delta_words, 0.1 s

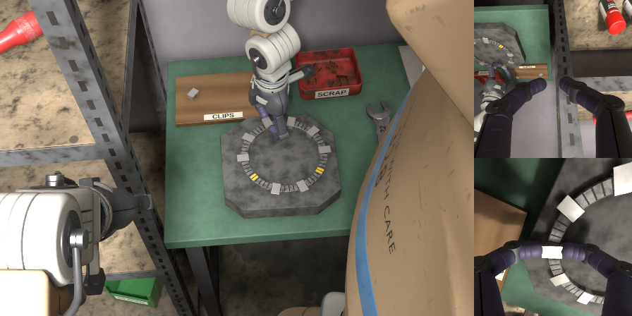R 12 854 641, -4 100 9, 43 10 -90, 18, tips 0 -19 130, 0 16 130. L -190 607 339, -4 83 56, -100 0 -7, 14, tips 0 15 146, 0 -15 147. Base. Camera 896, -5 83 55, 100 6 0

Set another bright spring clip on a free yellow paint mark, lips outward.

R right 1 down 3 away 1 tipnear 4 tipright 2 close 15t500503499i500493497 L right 0 open 1t500500500i500500500
